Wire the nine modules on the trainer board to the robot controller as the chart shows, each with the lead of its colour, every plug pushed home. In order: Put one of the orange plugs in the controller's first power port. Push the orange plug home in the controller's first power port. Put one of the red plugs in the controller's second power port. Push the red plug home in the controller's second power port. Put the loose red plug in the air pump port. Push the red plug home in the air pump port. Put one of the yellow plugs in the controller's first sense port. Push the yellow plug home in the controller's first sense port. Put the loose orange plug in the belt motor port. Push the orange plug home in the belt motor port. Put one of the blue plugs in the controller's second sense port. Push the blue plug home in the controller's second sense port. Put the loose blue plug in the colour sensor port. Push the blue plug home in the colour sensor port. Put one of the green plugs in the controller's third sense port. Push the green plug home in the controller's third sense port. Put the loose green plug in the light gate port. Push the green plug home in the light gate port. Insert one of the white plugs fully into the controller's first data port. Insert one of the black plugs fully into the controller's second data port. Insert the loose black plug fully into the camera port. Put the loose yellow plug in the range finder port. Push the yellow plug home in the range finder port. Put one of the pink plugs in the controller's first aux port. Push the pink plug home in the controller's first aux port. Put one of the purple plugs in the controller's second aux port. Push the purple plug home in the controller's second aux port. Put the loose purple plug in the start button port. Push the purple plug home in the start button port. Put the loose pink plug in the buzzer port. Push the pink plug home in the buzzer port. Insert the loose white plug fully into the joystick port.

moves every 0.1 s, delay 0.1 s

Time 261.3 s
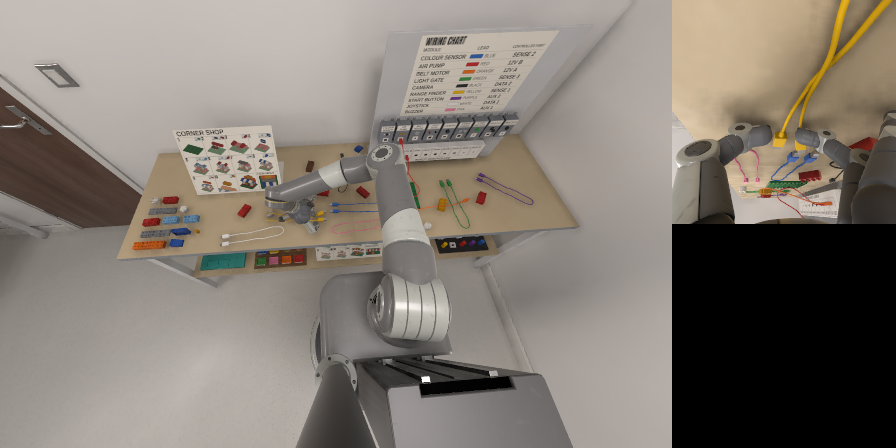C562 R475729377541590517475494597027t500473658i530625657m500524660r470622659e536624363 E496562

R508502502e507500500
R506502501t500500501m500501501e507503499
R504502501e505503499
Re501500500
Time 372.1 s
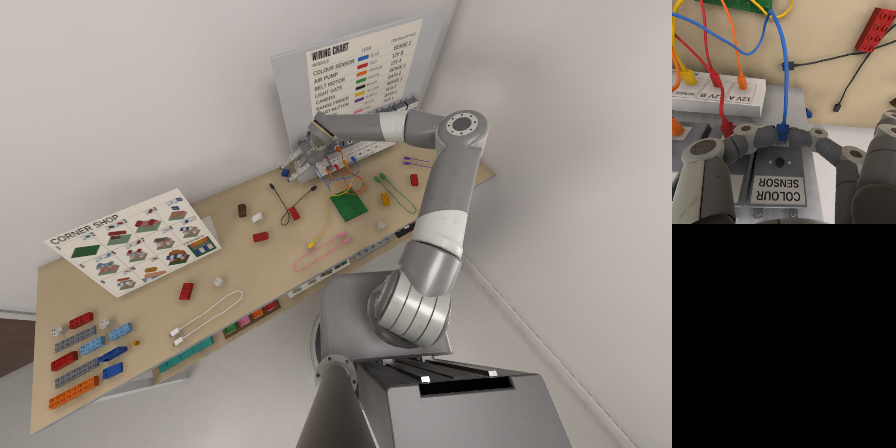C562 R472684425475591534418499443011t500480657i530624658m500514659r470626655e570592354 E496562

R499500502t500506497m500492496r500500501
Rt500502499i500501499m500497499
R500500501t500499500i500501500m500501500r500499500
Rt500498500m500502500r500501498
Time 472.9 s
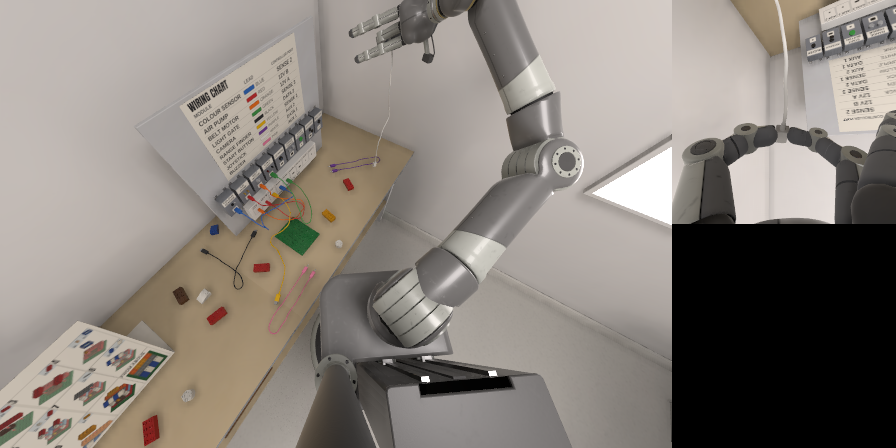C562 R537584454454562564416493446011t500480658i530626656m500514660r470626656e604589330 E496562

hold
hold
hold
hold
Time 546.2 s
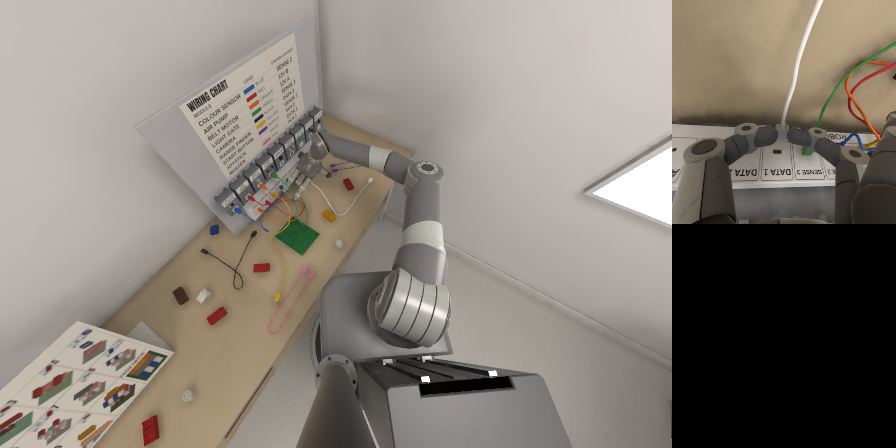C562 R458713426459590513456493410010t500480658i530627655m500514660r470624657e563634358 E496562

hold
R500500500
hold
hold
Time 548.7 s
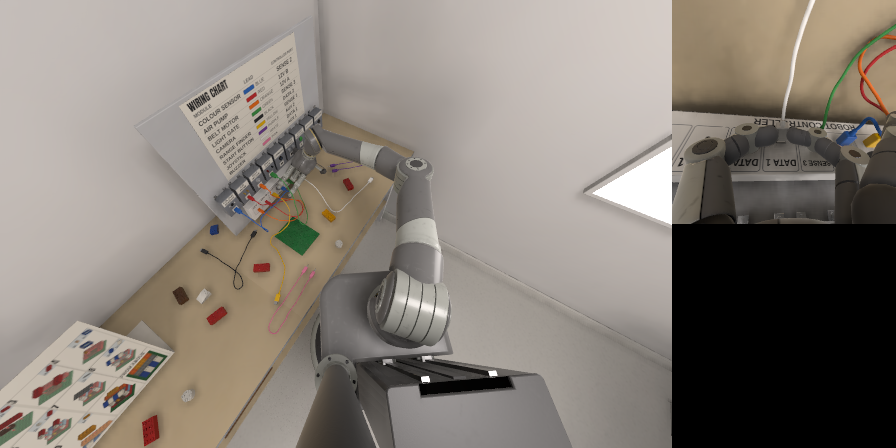C562 R452712430460591513456493410009t500481658i530627655m500513660r470624657e556633360 E496562

R497500501497500502500
R497500501498500501500
R497500501500500500500
R497500501502500499500
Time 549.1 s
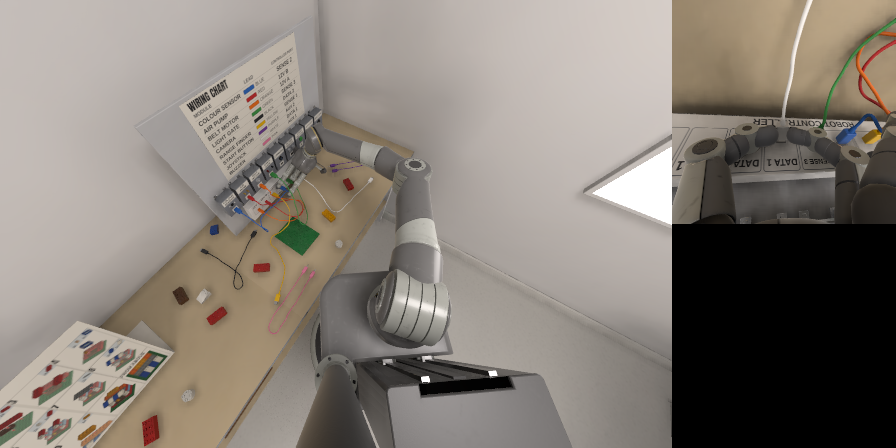C562 R452712430458590510456490411009t500481658i530627655m500514661r470624657e556633360 E496562

R497500501503500498500
R497500500503500498500
R497500500503500498500
hold
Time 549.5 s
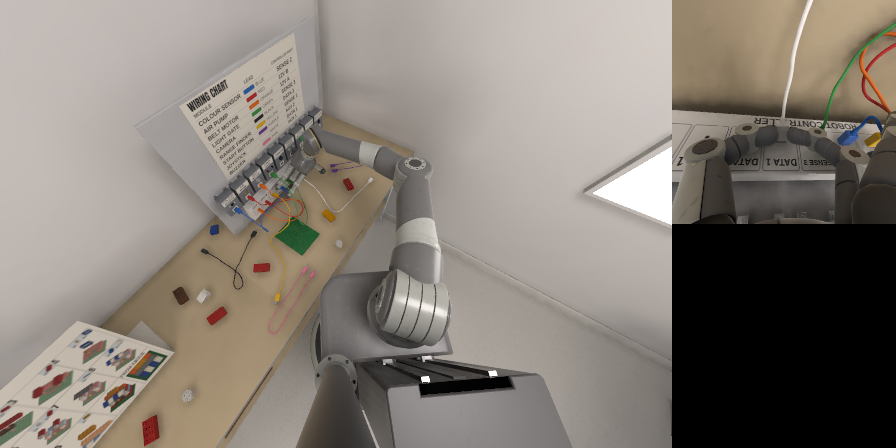C562 R452712430460591514456494411009t500481658i530627655m500513661r470624657e556632360 E496562

hold
R497501501499499501500
R497501501498499502500
hold
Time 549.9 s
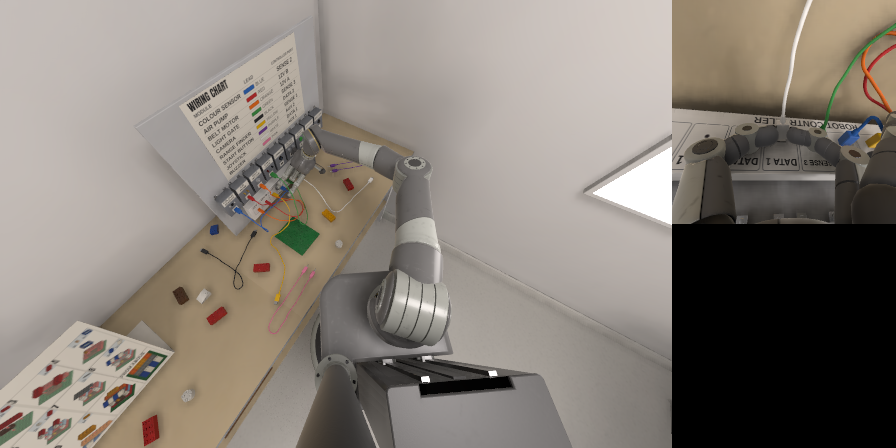C562 R451712430460591514456494410009t500481658i530627655m500513661r470624657e555632360 E496562

hold
hold
R501497498e503502499
R505493495
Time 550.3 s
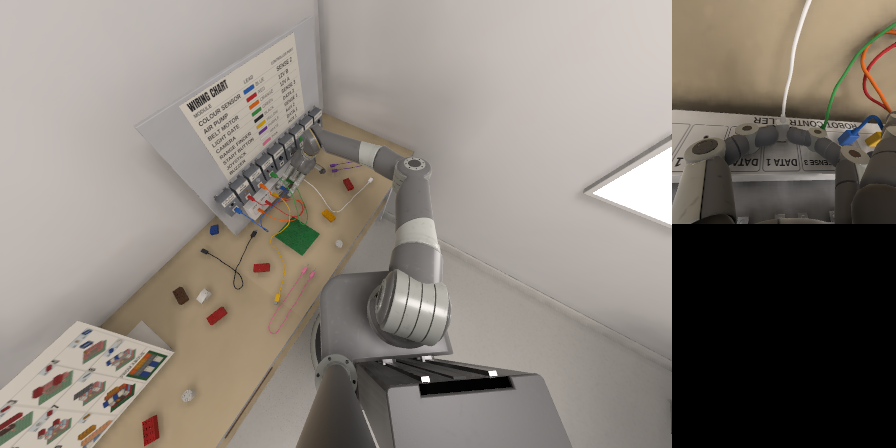C562 R451712430459590513456493410009t500481658i530627655m500513661r470624657e555633360 E496562

R512488492
R519485491
R523490494499501500500
R526499500499502500500e521501493
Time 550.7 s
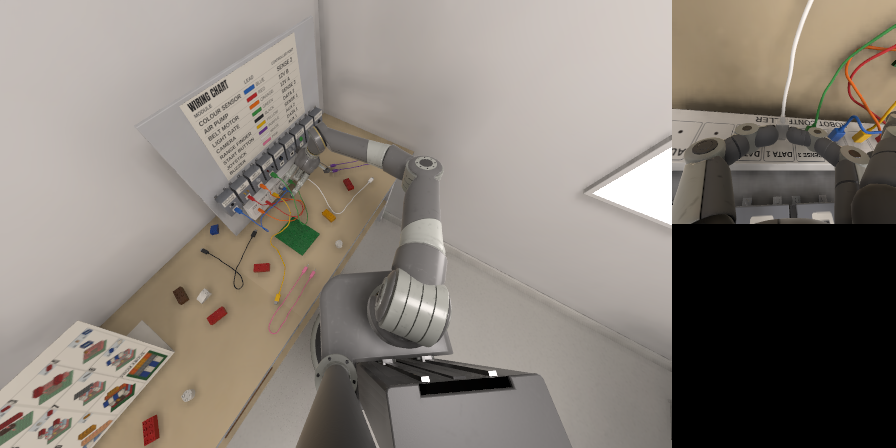C562 R457707427459590513456493410009t500481659i530627655m500513661r470624657e562630359 E496562

R524513507500502501500e517511492
R519525510501502501500e507517495
R512533509e500519496
R507534507500501500500e496519497
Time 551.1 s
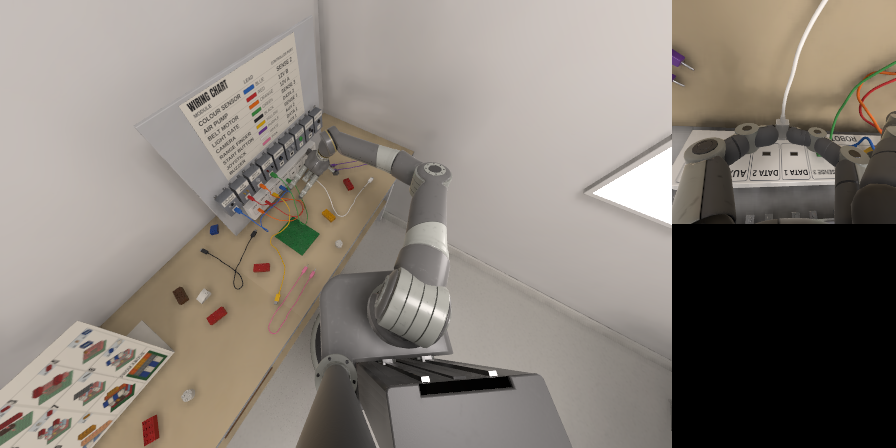C562 R467714430459590515453493412009t500481659i530627655m500513661r470624657e569634356 E496562

R504530504e495516498
R502524501e496513498
R500516500e498508498
R500512499e498506499
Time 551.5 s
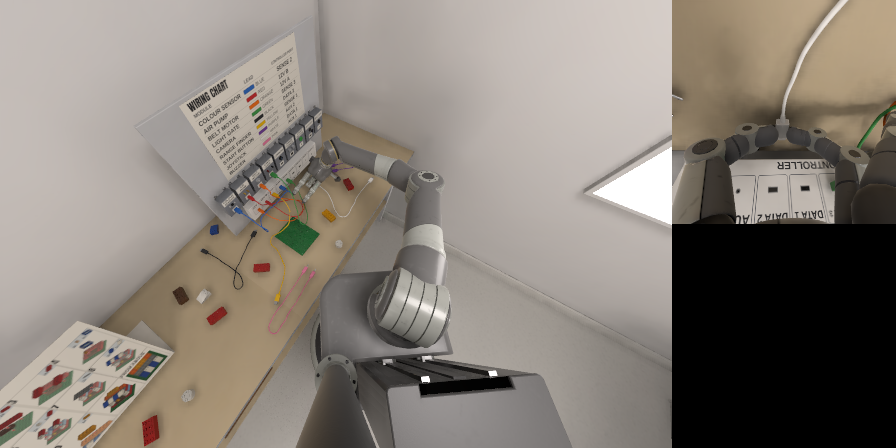C562 R468726431459590515453493412009t500481659i530627655m500513661r470624657e567641355 E496562

R500507500e499504499
R501506500e499504499
hold
Rr500502498
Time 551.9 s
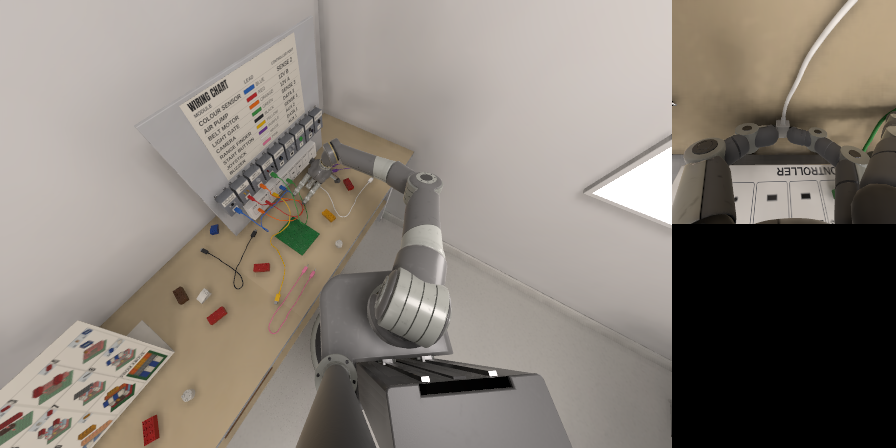C562 R468728432459590515453493412009t500481658i530627655m500514661r470624657e566643355 E496562

R501505499
Rr500502499
Rt500498500i500498502m500505500r500500501
Rt500492500m500513499
Rt500490500m500514499
Rm500510500
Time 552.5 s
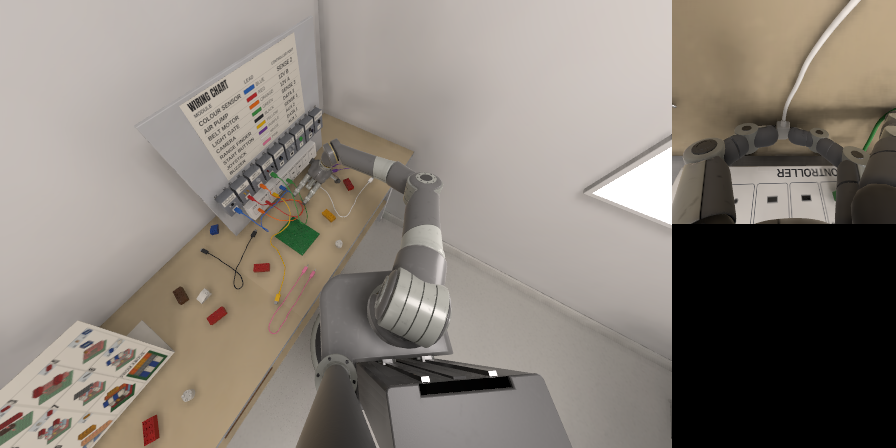C562 R468729431459590515453493412015t500479658i530626656m500518660r470626656e566643355 E496562

Rt500496500m500502500r500499501
Rt500499500i500499501m500498500
R500499500t500501500
R501495499i500498501
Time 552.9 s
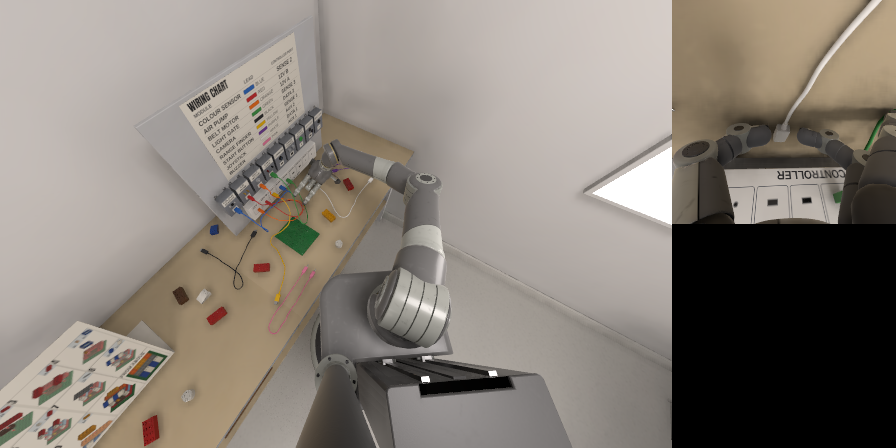C562 R468729431459590515453493412031t500472657i530625656m500526659r470625657e566643355 E496562

R502489499m500499501
R504479498i500500499
R506470497e512484500
R508461497500499500500t500501500e515479499
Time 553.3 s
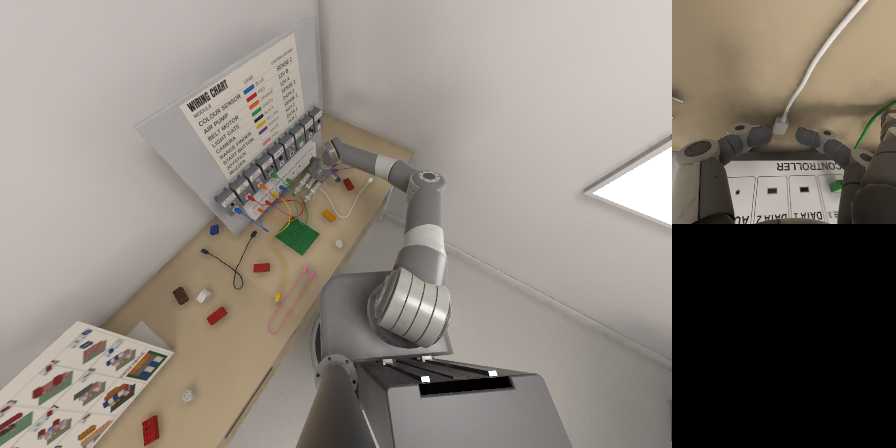C562 R469724431459590515453493412028t500473658i530623658m500524660r470625657e569640355 E496562

R508455497500498500500i500501500e514474500
R508454498500495500500i500500501e511474500
R507459498499491500500i500500501e506477501
R505476501499489500500e499488502
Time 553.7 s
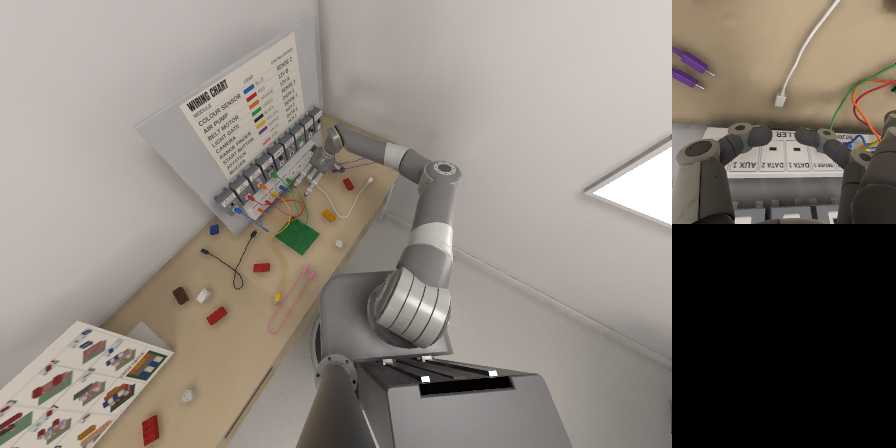C562 R473705429458590514456494410027t500474658i530625656m500524660r470625657e575630354 E496562

R502495502500489500500
R499513503500491500500
R497525503499494500500i500501499
R495523502
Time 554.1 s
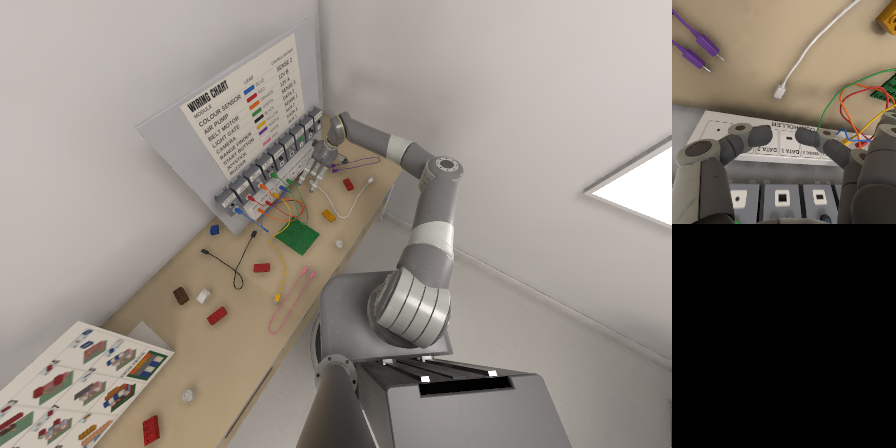C562 R474702430457590508470494405027t500474658i530623658m500524660r470625657e573628355 E496562

R496515501i500502498
R498506501
hold
R500500500
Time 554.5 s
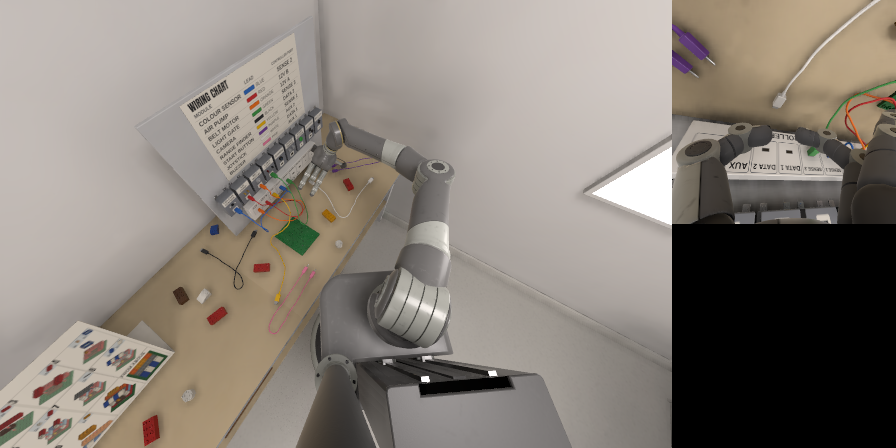C562 R472709430456590506472493404027t500474658i530623659m500524660r470625657e570631356 E496562

hold
hold
R499504500e500506499
R499510500500501500500
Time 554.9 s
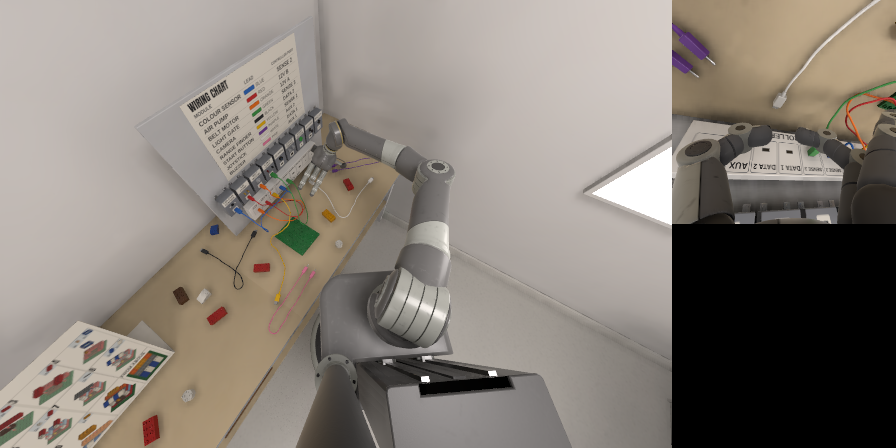C562 R472709430457590506472493404027t500474658i530623659m500524660r470625657e570631356 E496562

R498518499500503500500
R497524500501505500500
R496529500501506500500e497518497
R496530500500505500500e495518497
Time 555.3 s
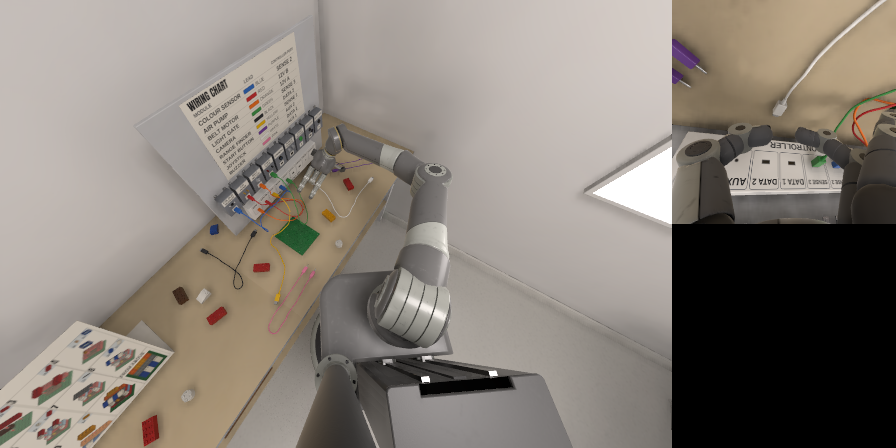C562 R471716431457590508468493405027t500474658i530623659m500524660r470625657e569635356 E496562

R496526500500504500500e494515498
R495520501501503500500e494512499
R495513501
R497507501
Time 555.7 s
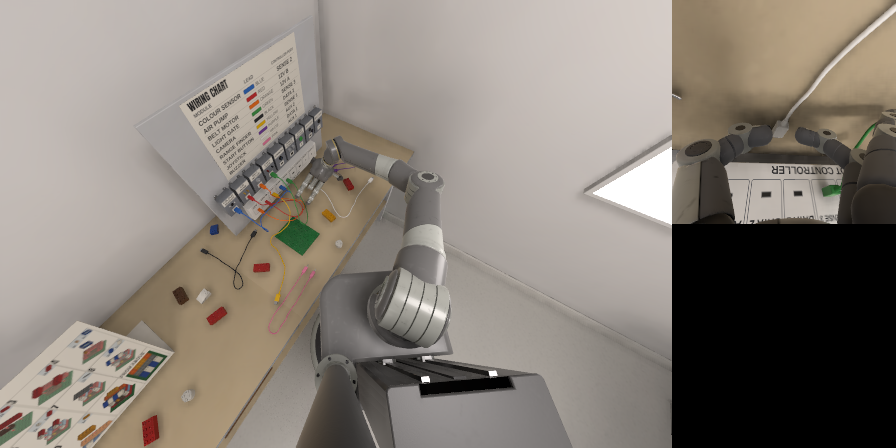C562 R469727431457590511462493408027t500474658i530623659m500524660r470625657e567642355 E496562

R498503501
R499502500
hold
Ri500502498
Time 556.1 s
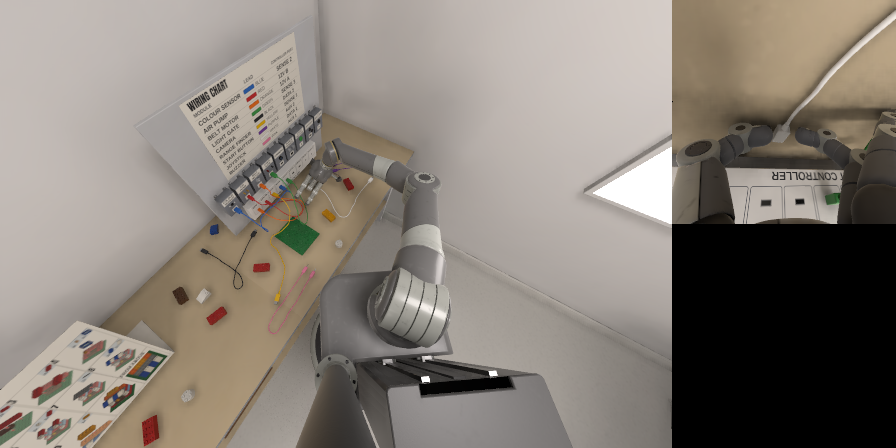C562 R468729431457590511462494408027t500474657i530623658m500524660r470625657e565643355 E496562

Ri500502497
Rt500499501
Rt500503501i500502498m500495500
Rt500504501i500502498
Rm500495500
Rt500504500m500495500
Rt500503500m500495500
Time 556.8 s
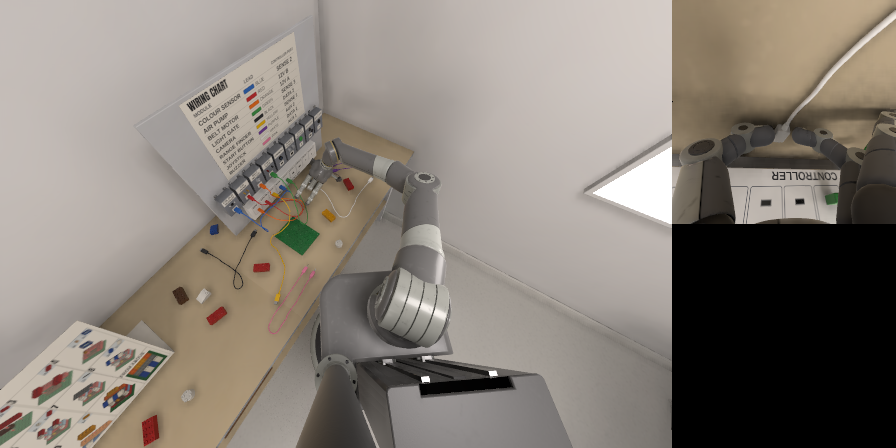C562 R468729431457590511462494408019t500477658i530623659m500519660r470625657e565643355 E496562

Rt500503500m500495500
Rt500501499i500501499m500495497
Rt500508495i500498502m500485491r500496503
Rt500514491i500494505m500477484r500493506
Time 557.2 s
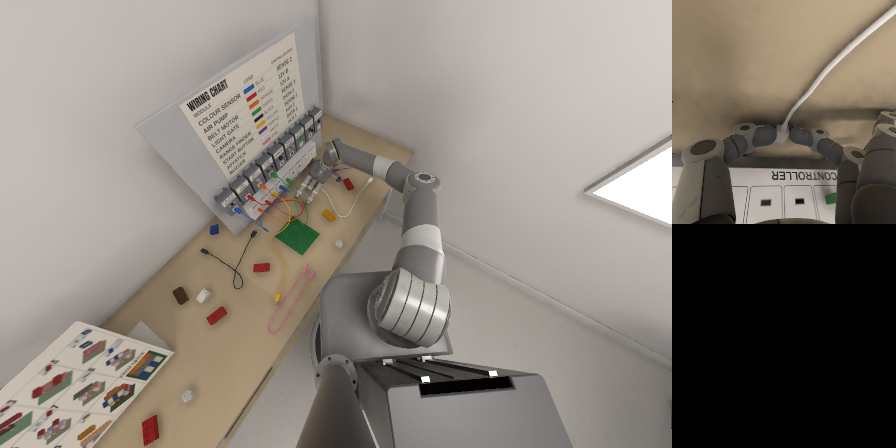C562 R468729431457590511462494408014t500479658i530623659m500516661r470625657e565643355 E496562

Rt500516491i500491507m500477485r500493506
Rt500517490i500491508m500476485r500492506
Rt500517491i500492506m500475485r500492506
Rm500474484r500492506
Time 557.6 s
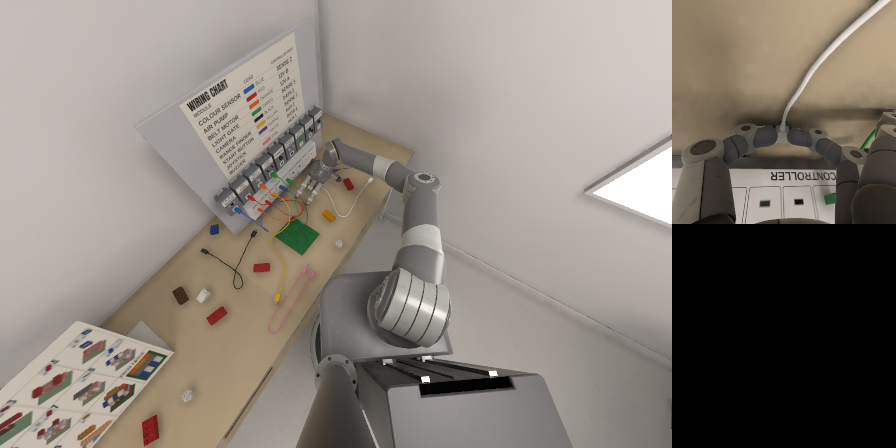C562 R468729431457590510462493408011t500480657i530621660m500514658r470617664e565643355 E496562

Ri500488509r500492505
hold
Rt500518490m500473483
Rr500495503
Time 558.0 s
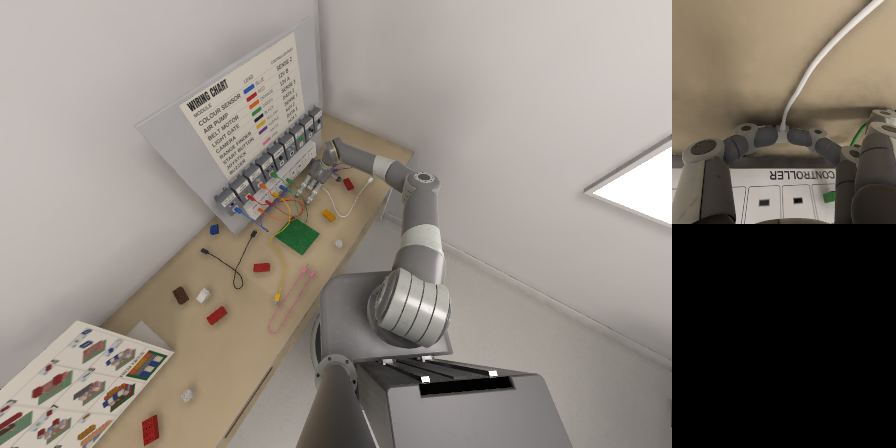C562 R468729431457590509463492408010t500480658i530617664m500514659r470606671e565643356 E496562

R503501502r500493503
R504498500
R507494499i500493505r500496502
R509490497r500495502
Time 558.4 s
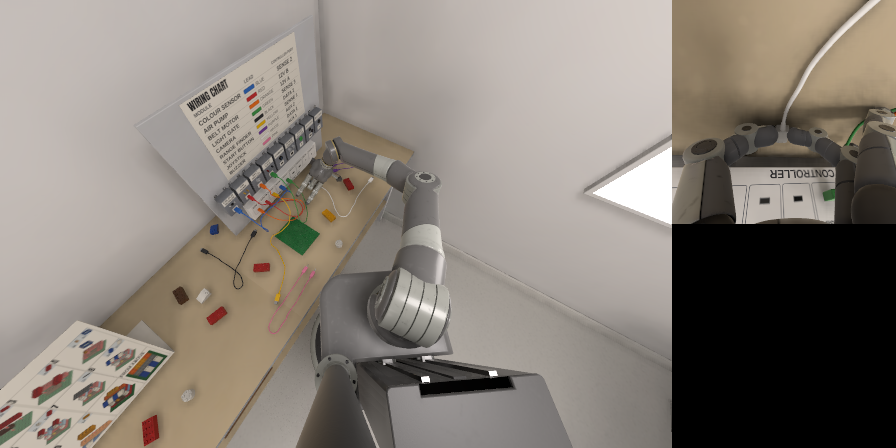C562 R469728430457590509462491408010t500481658i530613667m500514660r470599674e566642355 E496562

R510486495
R511483493t500517491i500501499m500474484e517493495
R510483493t500514493i500501499m500479488r500496502
R509486494t500510495i500501499m500484492r500495502
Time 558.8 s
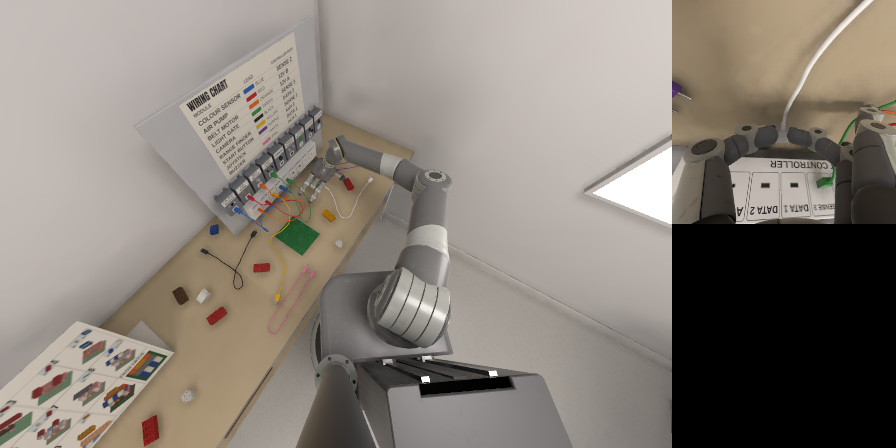C562 R473722428457590512462494408010t500481658i530604673m500514660r470595676e573639353 E496562

R505492497t500509495i500503498m500486493r500497501
R501497499i500506496r500501500
R500500500
Rr500502499
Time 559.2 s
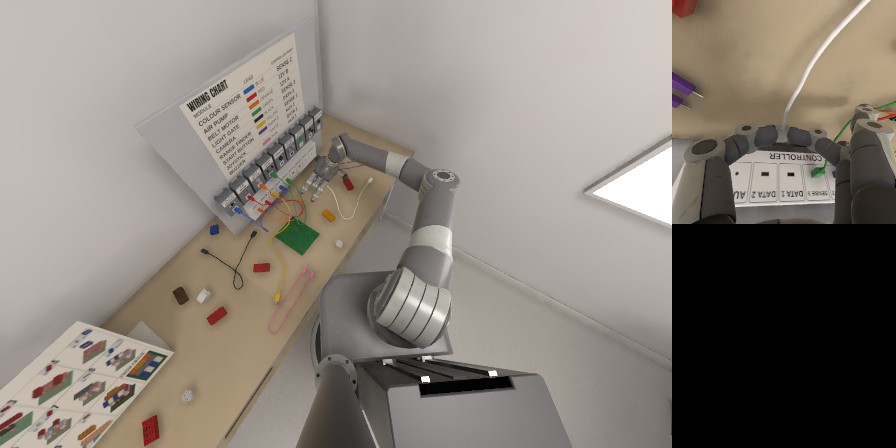C562 R475718426457590512462494408010t500480658i530601675m500514660r470591677e576637352 E496562

hold
hold
Ri500507496r500513493
Rr500516491
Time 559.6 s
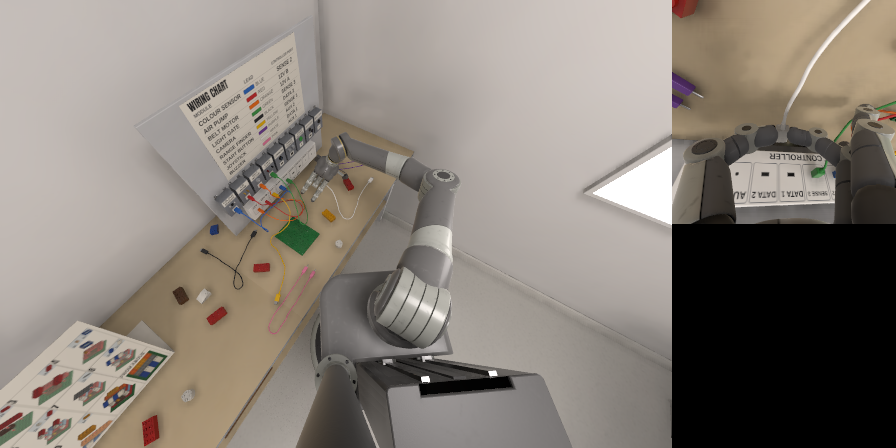C562 R476718427457590512462494408010t500480658i530601674m500514660r470593677e576637352 E496562

Rr500516491
Ri500506496r500516490
Ri500506496r500513491
Ri500506496r500511492
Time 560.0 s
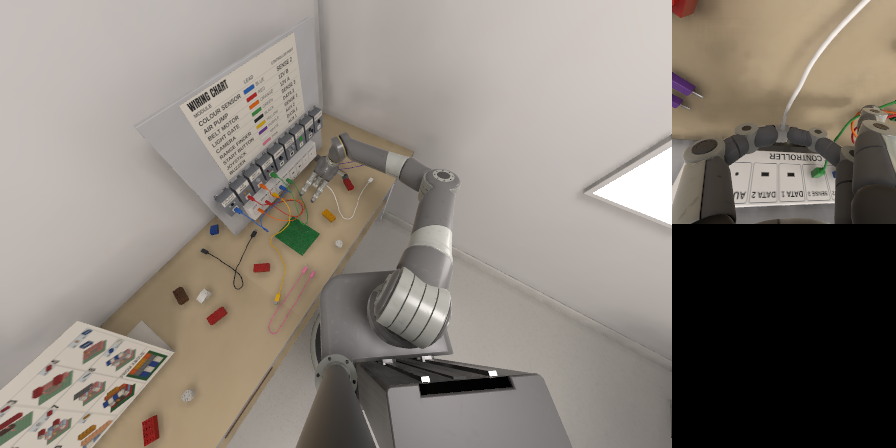C562 R476718426457590512462494408010t500480658i530607671m500514660r470612666e576637352 E496562

Ri500506496r500508493
Ri500506495r500506495
hold
hold
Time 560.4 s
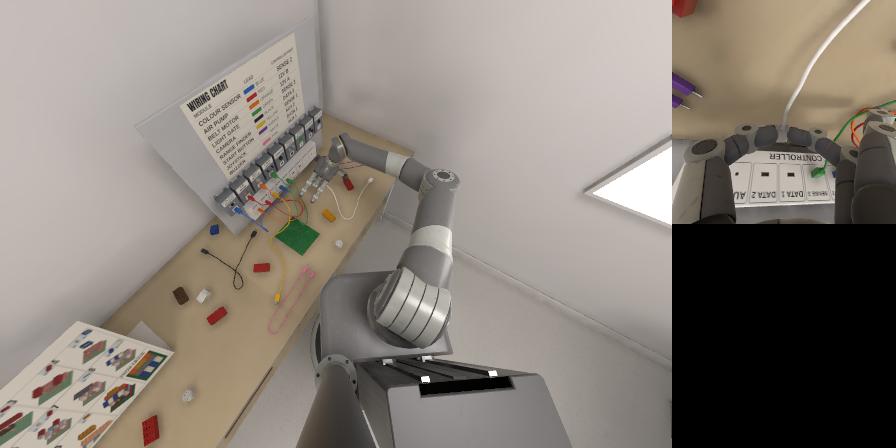C562 R476718426457590512462494408010t500480658i530613667m500514660r470624657e576637352 E496562

R499493500
R498484500
R497472500499501499500e500485503
R494465498499501498500e498478505
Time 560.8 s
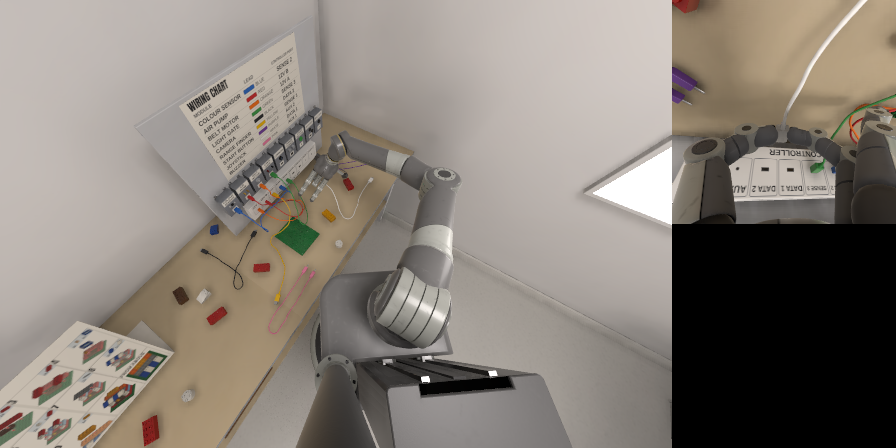C562 R475715426457590512462494408010t500480658i530611668m500514660r470626655e576635353 E496562

R488469494499501498500e495478506
R483478492498503498500e491485506
R480495492499504499500e488496506
R479512494500503500500e488507504
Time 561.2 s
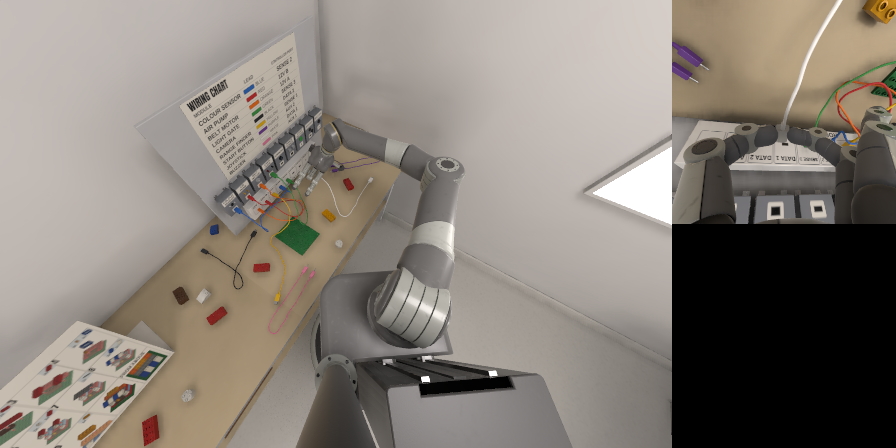C562 R470702424460591511459493409010t500480658i530611668m500514660r470626655e574627355 E496562

R479521500500502501500e484516504
R480523505500501502500
R483520508501501502500
R486515508
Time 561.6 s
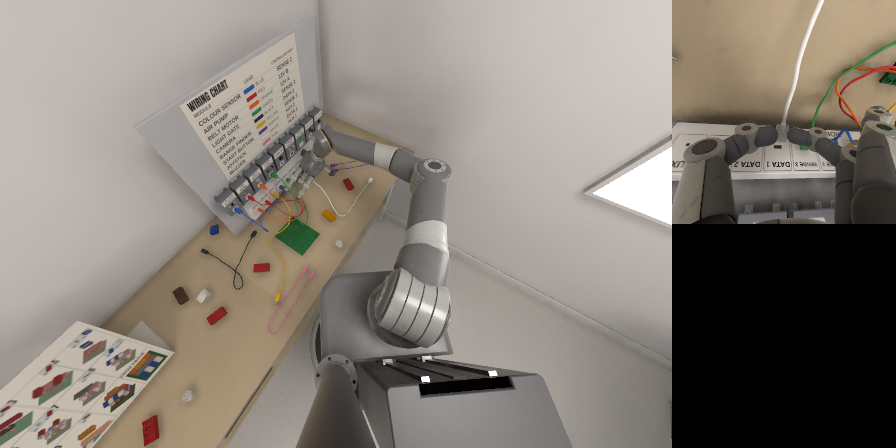C562 R461710424460591512456493411010t500480658i530611668m500514660r470626655e567632357 E496562

R490509506
R494506503
R498503502
hold
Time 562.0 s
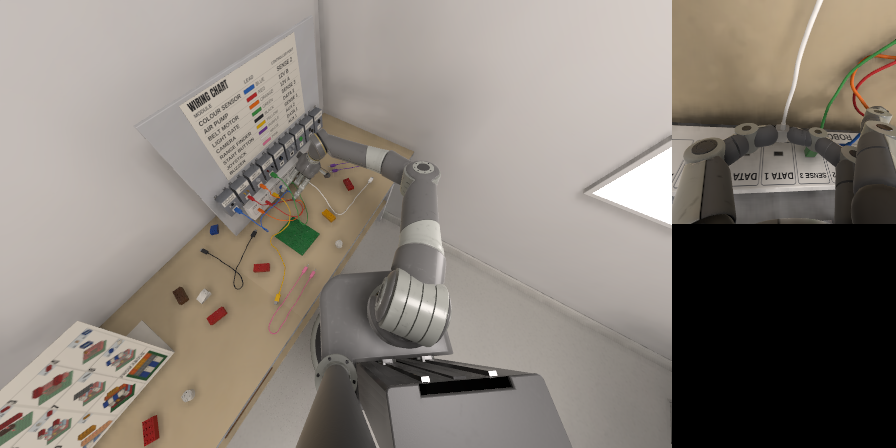C562 R456715427459590513455493411010t500480658i530611668m500514660r470626655e562635358 E496562

hold
R497496502503499499500
R495492503505499498500
R493492503503499498500
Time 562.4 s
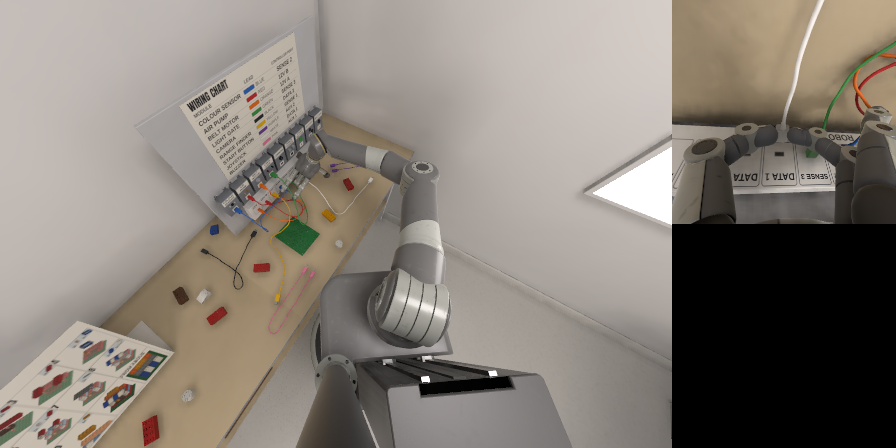C562 R456714427459590515456495410010t500480658i530611668m500514660r470626655e561634358 E496562

R494494504
R496496504
R498498502
hold
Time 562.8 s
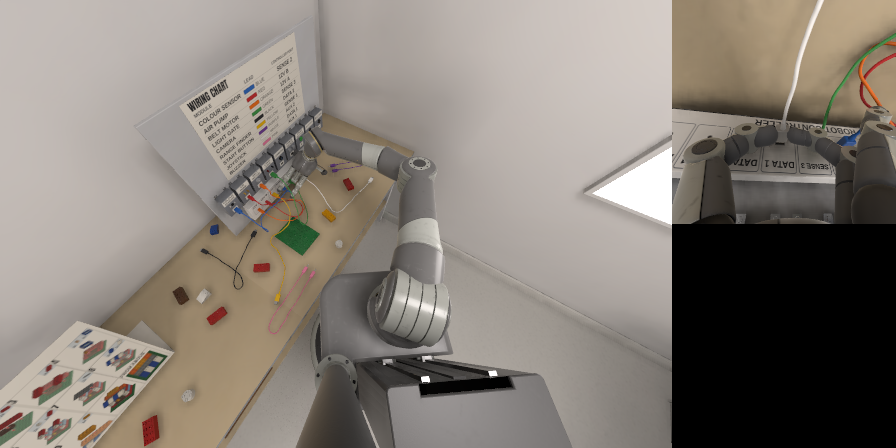C562 R453712429461591517457498410010t500480658i530611668m500514660r470626655e559632359 E496562

R499500500
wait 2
R499500501499501500500
R499500501498502501500
hold
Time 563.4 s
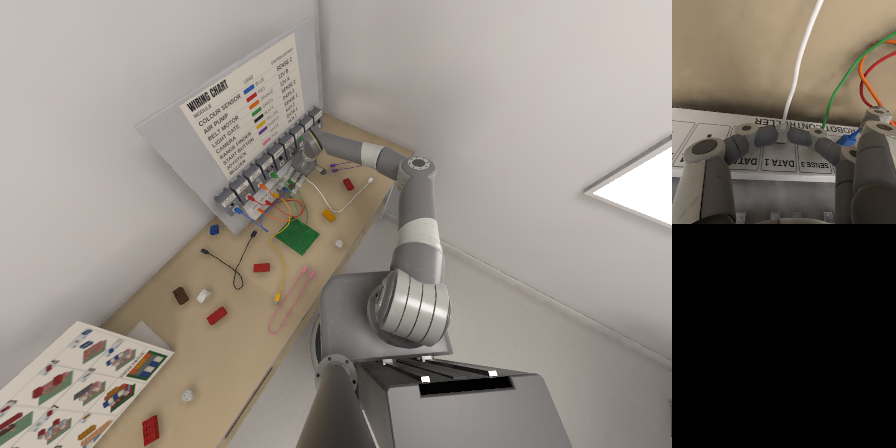C562 R453712429461591516456497410010t500480658i530611668m500514660r470626655e558632360 E496562

R500500501
R499500501
R498501501
R498501501
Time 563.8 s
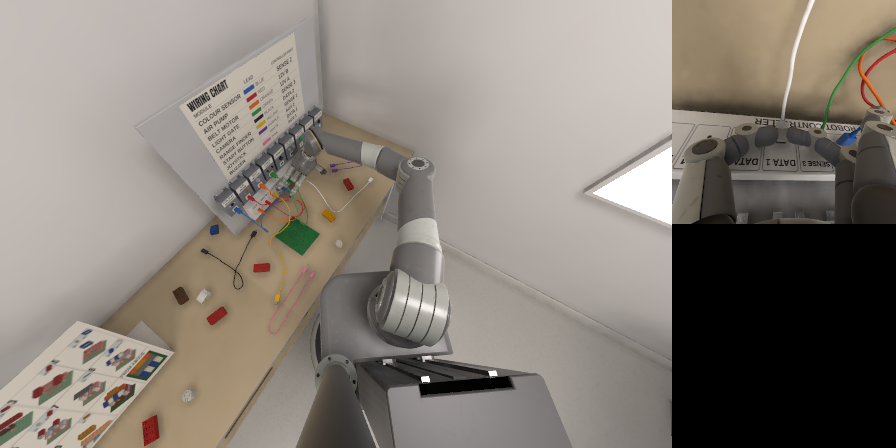C562 R453712429460590515456496410009t500481658i530612668m500513660r470626655e558632360 E496562

R498500501
R497500502
hold
hold
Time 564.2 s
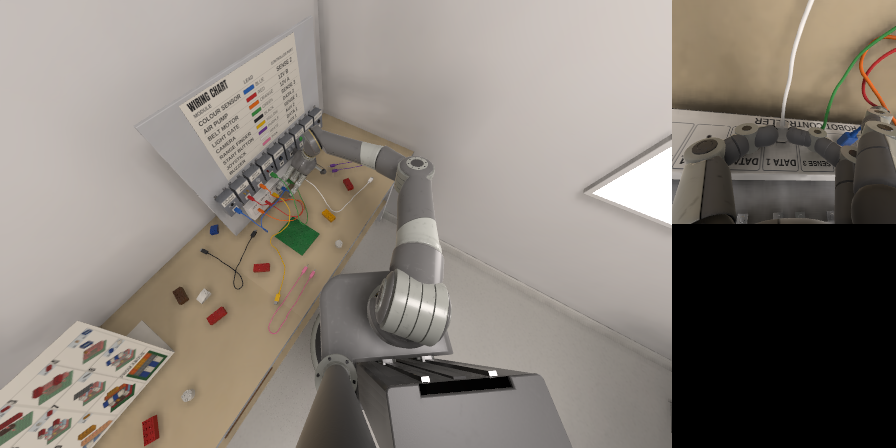C562 R452712430460590515456495410009t500481658i530612667m500513660r470626655e557632360 E496562

hold
R499499500497501496500e489496503
R500498500494500493500
R500498500495500495500
R501499500
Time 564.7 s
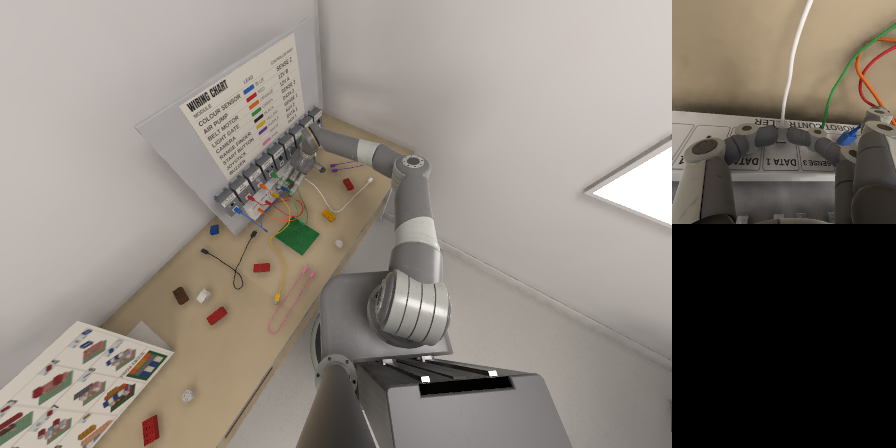C562 R453711430465593511456494410009t500481658i530612668m500513660r470626655e553630361 E496562

R501500500499501500500
R501500500
hold
hold
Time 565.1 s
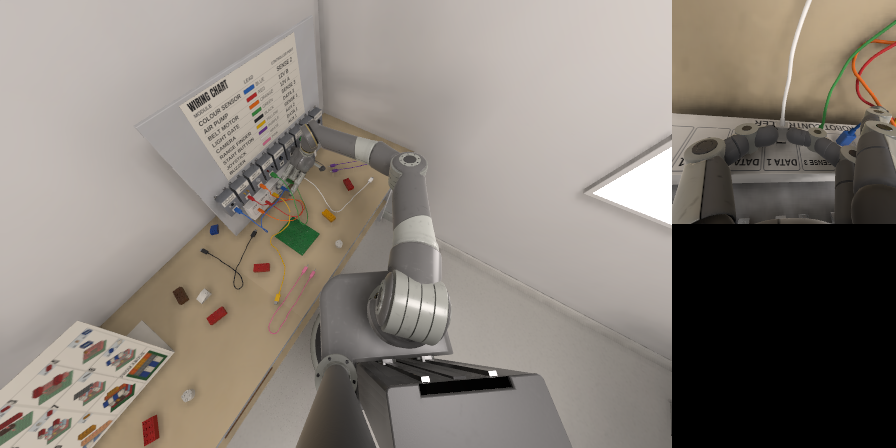C562 R453711430466594509455492411009t500481658i530611668m500513660r470626655e552629361 E496562

hold
hold
R499499501
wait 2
R499500500
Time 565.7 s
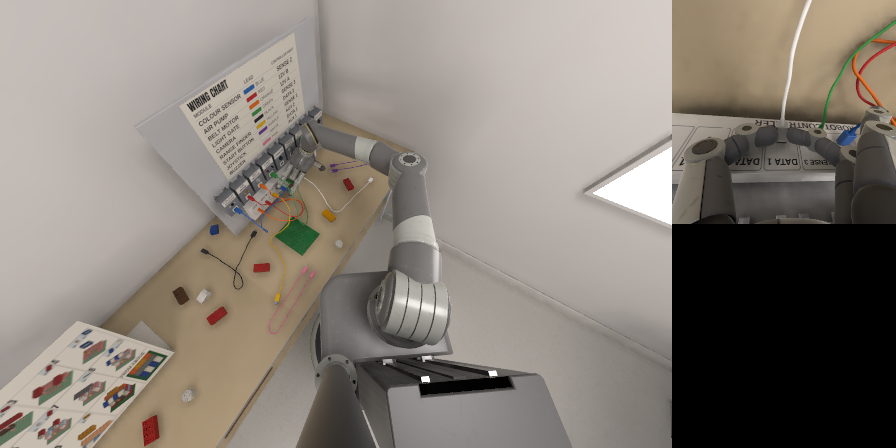C562 R453711430466594509455492411009t500481658i530611668m500513660r470626655e551629361 E496562

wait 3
R499499501
hold
R498500501
R498500501
hold
R498500501
hold
hold
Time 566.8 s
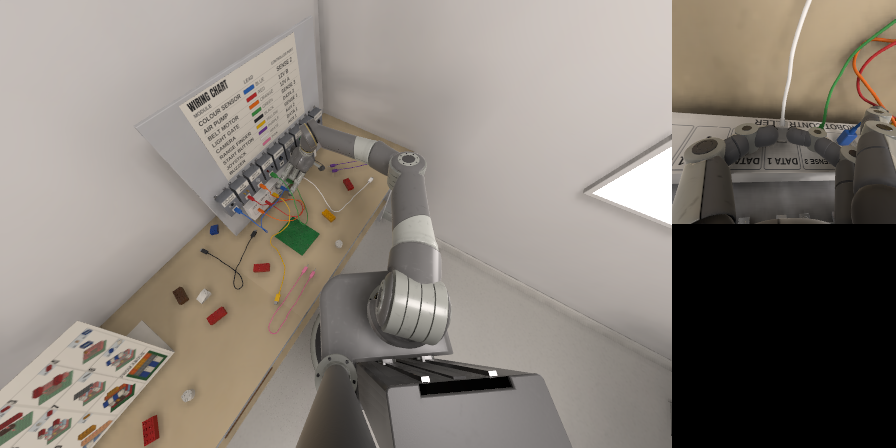C562 R452711430466594509455492411009t500481658i530611668m500513660r470626655e550629362 E496562

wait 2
R499500502501500499500
hold
R498500501
R498500501501501500500
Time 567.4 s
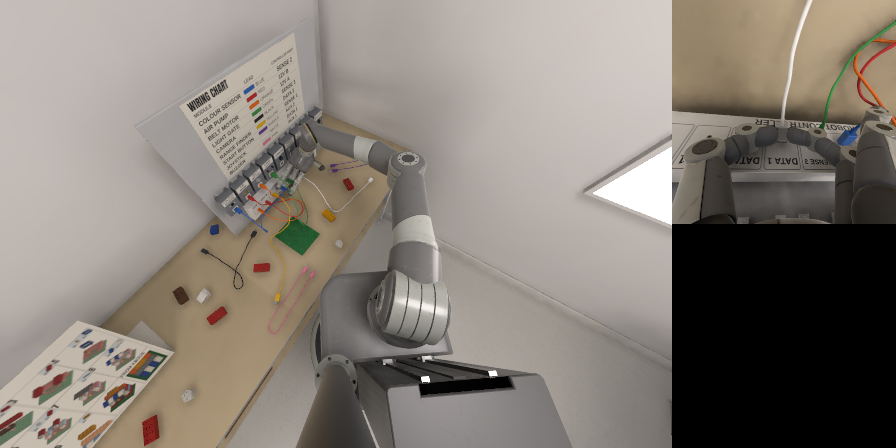C562 R452711430467594509456493411009t500481658i530611668m500513660r470626655e550629362 E496562

R497500500
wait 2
R497500500
hold
R497500501
hold
